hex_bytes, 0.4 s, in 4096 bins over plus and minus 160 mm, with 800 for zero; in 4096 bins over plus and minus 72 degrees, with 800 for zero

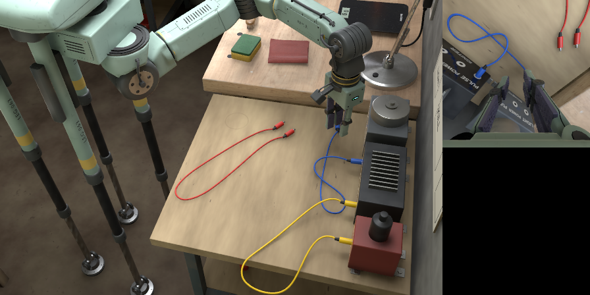R 225 873 857, 1 100 0, -45 0 89, 28. Base. Camera 968, -6 74 68, 100 8 0

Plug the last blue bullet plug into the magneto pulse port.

611A148C97FE7FF3DBC4C800800800
